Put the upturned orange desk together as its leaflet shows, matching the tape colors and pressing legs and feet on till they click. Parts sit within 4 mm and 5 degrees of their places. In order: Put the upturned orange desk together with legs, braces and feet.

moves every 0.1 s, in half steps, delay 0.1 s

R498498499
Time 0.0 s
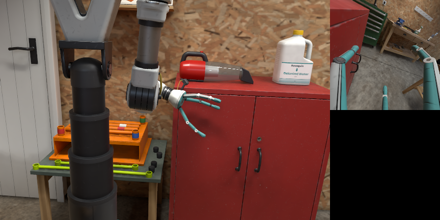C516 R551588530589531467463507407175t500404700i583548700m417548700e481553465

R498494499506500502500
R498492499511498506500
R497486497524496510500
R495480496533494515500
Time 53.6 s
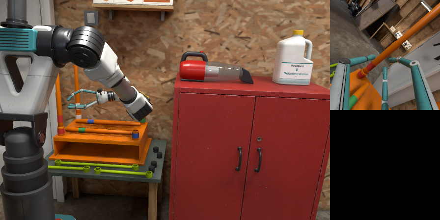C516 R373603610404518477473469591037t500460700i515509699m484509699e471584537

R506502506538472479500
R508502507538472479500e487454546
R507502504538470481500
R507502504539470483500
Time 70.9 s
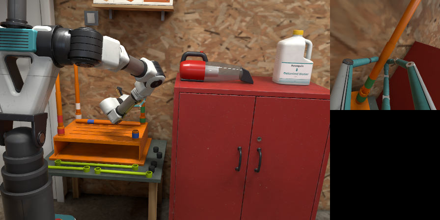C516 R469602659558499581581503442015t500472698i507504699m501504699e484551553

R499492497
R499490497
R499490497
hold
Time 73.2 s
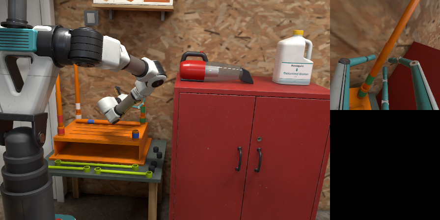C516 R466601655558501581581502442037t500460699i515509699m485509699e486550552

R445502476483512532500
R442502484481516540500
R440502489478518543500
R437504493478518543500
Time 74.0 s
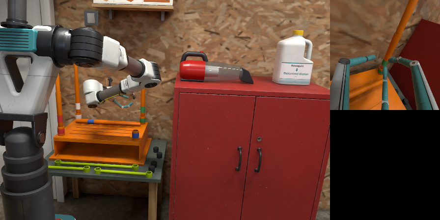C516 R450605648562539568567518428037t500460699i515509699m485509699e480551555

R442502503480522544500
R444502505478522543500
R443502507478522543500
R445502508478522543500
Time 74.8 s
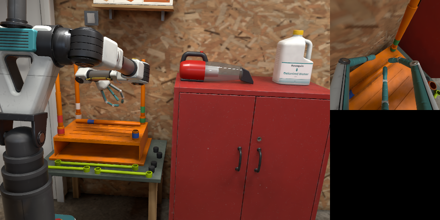C516 R432610649547579540536523410037t500460699i515509699m485509699e467551561

R450518505478524541500
R451522503478524541500
R453524502478524541500
R454528500478526541500
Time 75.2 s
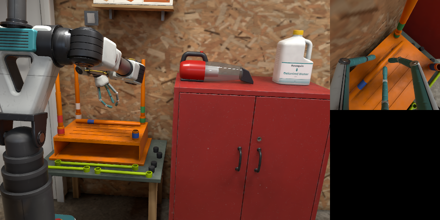C516 R424613649535590526521519404037t500460699i515509699m485509699e461551563

R456530501478526541500
R456530501479526539500
R460532500480522536500
R467532498484518531500
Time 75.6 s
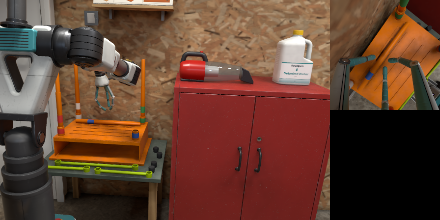C516 R415619648513599509502509400037t500460699i515509699m485509699e456552564

R477536499490512520500
R488538498
R492530498
hold
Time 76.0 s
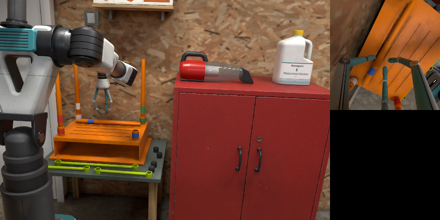C516 R410625648501600501494501400037t500460699i515509699m485509699e452554565

R499506497
R499500497500500500500
hold
hold
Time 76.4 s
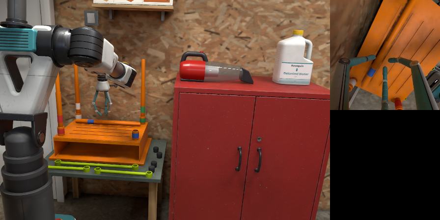C516 R410628648500600501493501400037t500460699i515509699m485509699e451555565

hold
R503510499
R504526499
R506546500
R504556501
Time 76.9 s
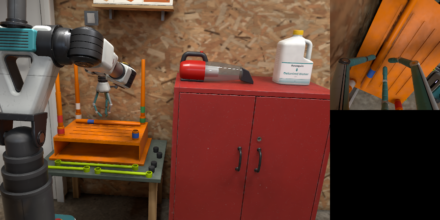C516 R410629648500600500493500400037t500460699i515509699m485509699e451555564

R502554501500500500500
R500546500
R501534498
R501522498
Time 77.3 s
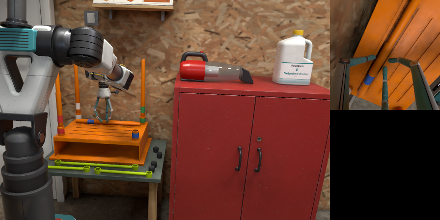C516 R411639648500600500493500400037t500460699i515509699m485509699e448558564

R501512498
hold
hold
hold
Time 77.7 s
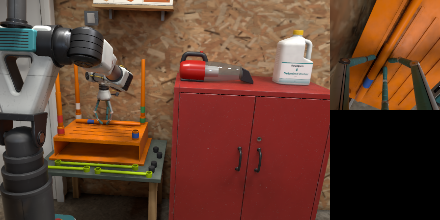C516 R411641648500600500493500400037t500460699i515509699m485509699e447559563

hold
Rt500511502i490494500m510494500
Rt500518498
Rt500522495i492495500
Rt500522494
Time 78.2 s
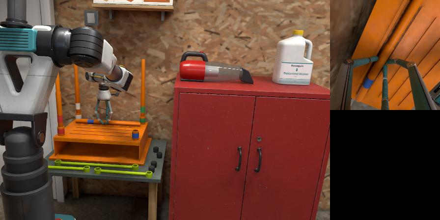C516 R411641648500600500493500400020t500470699i508506700m492506700e447559563

Rt500522493i495493498m505493498
Rt500522493i493487496m507487496
Rt500521493i491480494m509481494
Rt500521493i489476492m510476493
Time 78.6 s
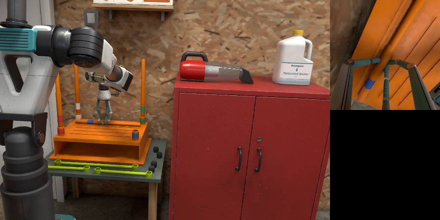C516 R411641648500600500493500400019t500477697i508510701m492510701e447559563

Rm511476492
Ri489476491m511476491
hold
hold
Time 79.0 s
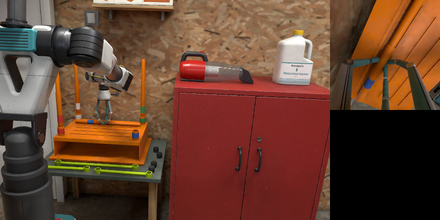C516 R411641648500600500493500400017t500474697i507507701m493507701e447559563

hold
Rt500495502i496496499m504496499
Rt500502501i490492496m510492496
Rt500517496i474483486m526483486
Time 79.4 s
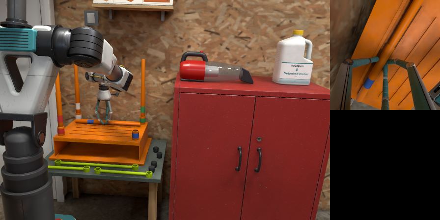C516 R411641648500600500493500400018t500470699i506505700m494505700e447559563

R499496497t500533489i462476475m538476475
R499486497t500536487i459475472m541475472
R499474497
R499454497
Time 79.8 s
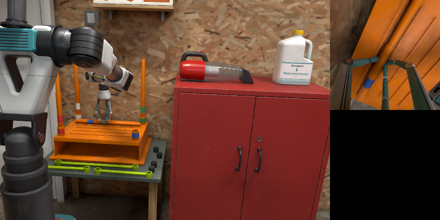C516 R411641648500600500493500400013t500472698i503504699m497504699e447559563

R501438496503498499500
R507428490506494494500
R516426482512490489500
R525430474516484482500
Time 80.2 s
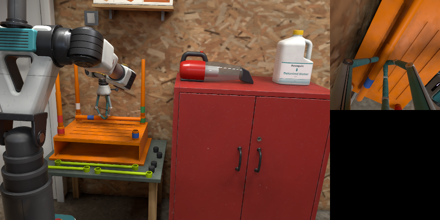C516 R411632648502600502495502400013t500472698i503504699m497504699e451557564

R534434467522478476500
R537438462526476471500e579494477
R541440458529474469500
R543442457527472469500
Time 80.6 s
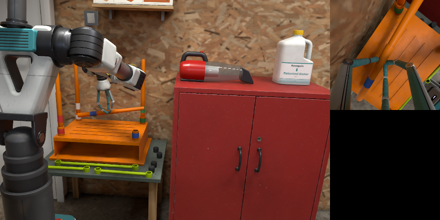C516 R417623645511599513505512401013t500472698i503504699m497504699e462557561

R544444455527472469500
R546446456527472467500
R546448454527472467500
R547452452527472467500
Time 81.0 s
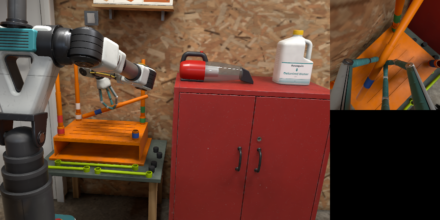C516 R426614639526591533525527407013t500472698i503504699m497504699e475555556

R547454450527472467500
R548458448528474465500
R548460448528474465500
R549462446528474465500
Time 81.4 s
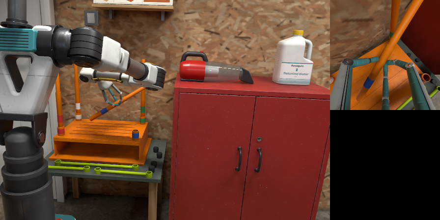C516 R434606633535579551544534417013t500472698i503504699m497504699e486554550

R551464447526474464500
R551466445526474464500
R551466445526474464500
R551466445526472464500
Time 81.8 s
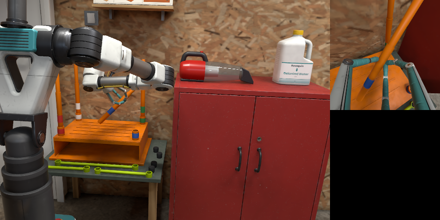C516 R443600626540563567562535430013t500472698i503504699m497504699e496552543

R551466445526472464500
R550466442526474464500
R548466442526474464500
R545466439526474464500
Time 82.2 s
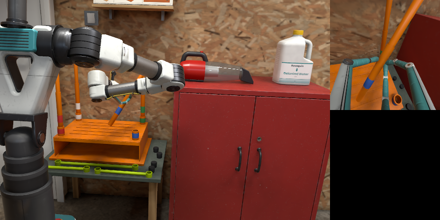C516 R451594618540544580578531445013t500472698i503504699m497504699e506550532

R541466437526474464500
R538466434524474464500
R536466434524472464500
R535466431523472461500
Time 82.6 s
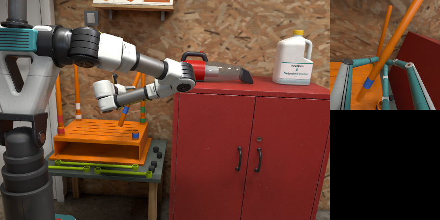C516 R458588610534526590589521460013t500472698i503504699m497504699e515547520

R534466433523474461500
R531470436522476465500
R526474445520478469500
R520484456516484476500
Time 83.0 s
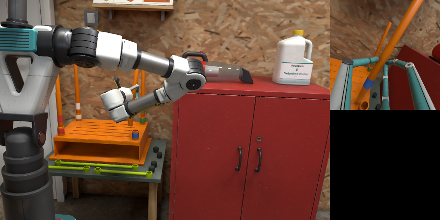C516 R463582600524509597597507475013t500472698i503504699m497504699e522542506

R512496468512488483500
R506506481
R503512490
R499510496
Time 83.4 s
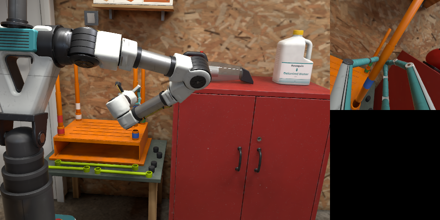C516 R465581595518501598598499482013t500472698i503504699m497504699e525539498

hold
hold
hold
hold
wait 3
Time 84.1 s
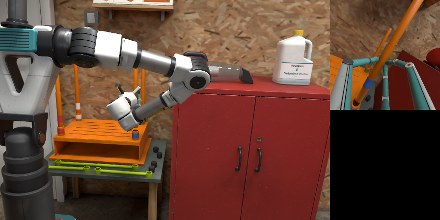C516 R465583595518500598598499482013t500472698i503504699m497504699e525540498

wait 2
R497498497
R497502497
R497508497502500501500
R499512496
R499512496504500501500
R499512496
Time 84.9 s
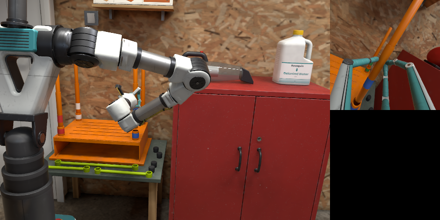C516 R465584595518500598598499482013t500472698i503504699m497504699e525540498

R499512497
R498512499
R498512499e498502508
R496512499e499500508
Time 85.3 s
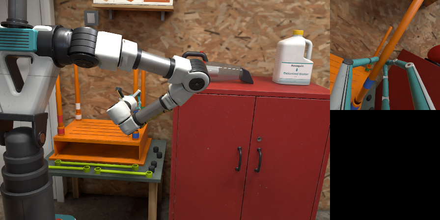C516 R465587595518499598598500482013t500472698i503504699m497504699e524542499

R497512497
R497512497
R499512497
R498512499
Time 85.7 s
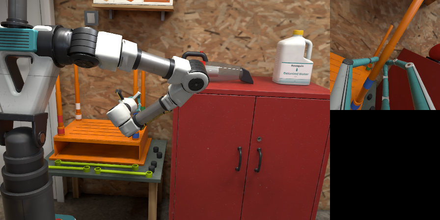C516 R465589595518499598598500482013t500472698i503504699m497504699e524542501

R498512499
R498512499
R499512497
R499512497
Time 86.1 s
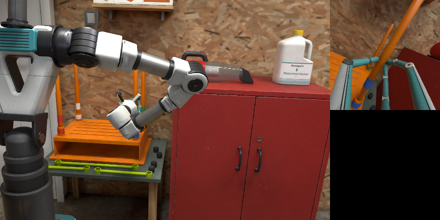C516 R465592595518499598598500482013t500472698i503504699m497504699e523544502

R499512497
R498512499
R498512499
R496512499
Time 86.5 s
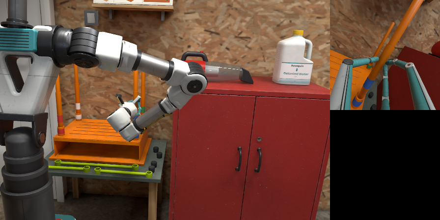C516 R465594595518499598598500482013t500472698i503504699m497504699e523545502

R497512497
R497512497
R498512499
R498512499
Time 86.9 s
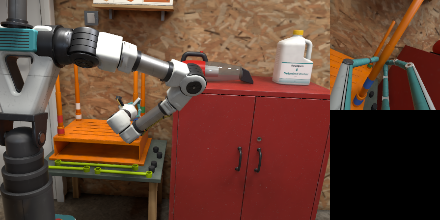C516 R465596595518499598598500482013t500472698i503504699m497504699e522546503

R498512499
R499512497
R499512497
R499512497
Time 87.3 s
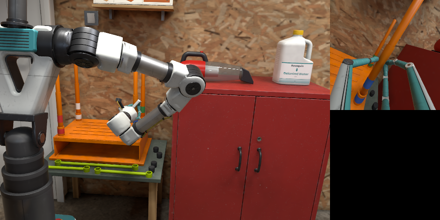C516 R465599595518499598598500482013t500472698i503504699m497504699e521548504

R498512499
R496516499
R499518497
R499522497
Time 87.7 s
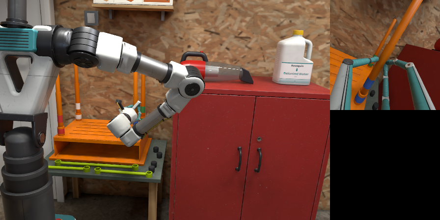C516 R465600595518498598598500482013t500472698i504504699m497504699e521549505

R501526496e498512493
R501530496e499514491
R499532497
R500496500498500499500e503492497
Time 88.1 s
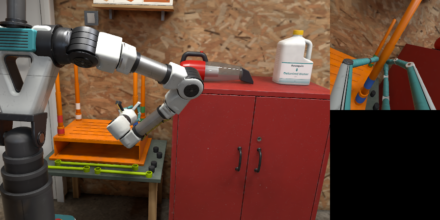C516 R465601595518497598598501482013t500472698i506504699m500504698e520550504

R500492500496500499500
Rm535474475
hold
hold
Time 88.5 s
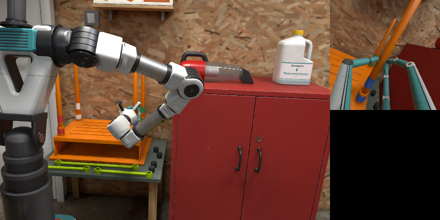C516 R465601595518498598598501482014t500472697i507504700m501504698e521550504

Rm536475474
R499494497499500497500
R499492497
R498490499
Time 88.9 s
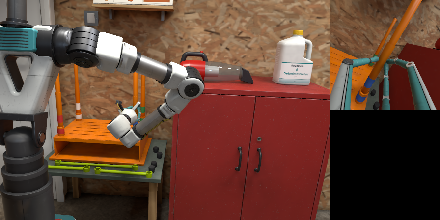C516 R465601595518498598598501482014t500472697i507504700m501504698e521549504

R498490499
R498488499
R498490499500500500500
hold
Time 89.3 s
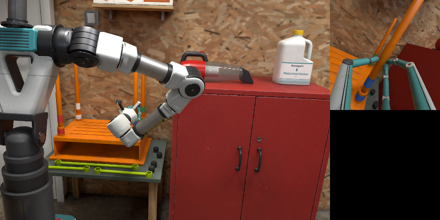C516 R465601595518499598598499482013t500472697i506504699m499504698e521549504

R497490501
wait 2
Rt500530491i460476475m535476476
Rt500512500i481488492m514488493
Rt500476507i521511506m472512508
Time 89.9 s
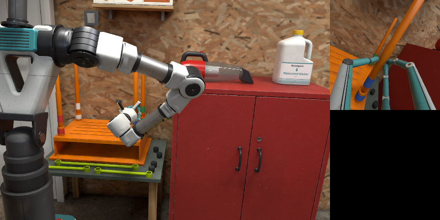C516 R465601595518500598598499482013t500472698i505505699m499504698e521548503

Rt500449505i561534505m448527508
Rt500440500i577542500m435535503
Rt500460495m456525497
Rt500481496i524513493m467519492
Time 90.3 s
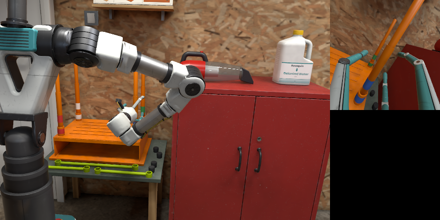C516 R465600595518499598598500482097t500433705i545527707m461523708e521548504

hold
R499500497
R498500493t500505500i496498500m503499499
R497498482t500511500i491495500m510494500
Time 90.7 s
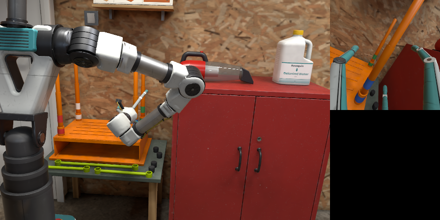C516 R465600595518499598598500482175t500404700i583548699m418547700e521548503

R495498469t500511500i489494500m510494500
R494500454499500502500t500511500i490494500m510494500
R489504442498502506500t500511500i490494500m510494500
R485512436495504515500t500511500i490494500m510494500
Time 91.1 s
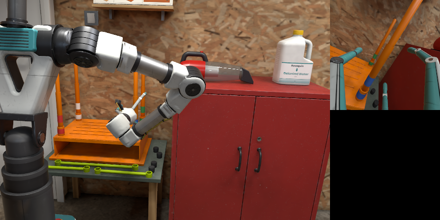C516 R465600591518499598598500482151t500417700i571541700m430541700e521548502

R478522436492508525500t500511500i490494500m510494500e497528478
R473530441487512534500t500511500i490494500m510494500
R468536443485514539500t500511500i489494500m510494500
R465538445485514541500t500511500i489494500m510494500
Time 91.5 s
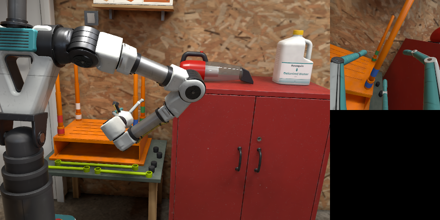C516 R462604582521505598597510479120t500433700i558533700m443533700e521552499

R465542445484514543500t500511500i489494500m510494500
R466542447485516546500t500511500i489494500m510494500
R467544452485516546500t500511500i490494500m510494500
R466544456485516546500t500512496i490494490m510494490
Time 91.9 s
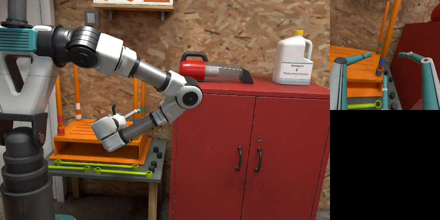C516 R458611573525519595591530470090t500447700i544525699m456525700e519558498

R467544458485516546500t500512486i493496492m507496492
R467544460485516546500t500505494i496498489m504498489
R466546462485516546500t500502499i498499499m502499499
R467546466486516544500t500505500i492496496m508496496e488520498
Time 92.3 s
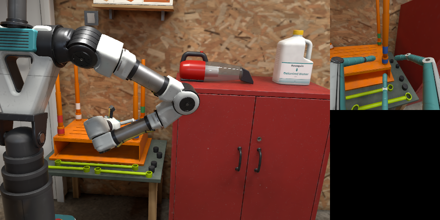C516 R453620566527533590578548459063t500462690i533519690m467519690e516564498

R465548470488518544500t500501499i499500500m501500500
R467548473488518544500t500504499i495497498m505497498
R467550473487518546500t500507498i493495497m507496497
R468550475487518546500t500509497i490494496m510494496
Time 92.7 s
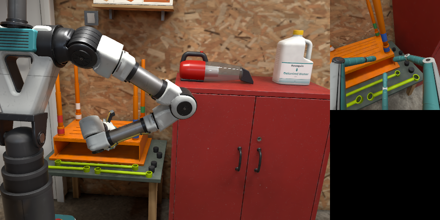C516 R448627562526544586562560450056t500464691i529517688m471517688e514568497

R469552480487518546500t500505498i494497498m506497498
R470556482488518544500t500492497i511506501m490506501
R471558486490518545500m488507502
R472560489490518545500
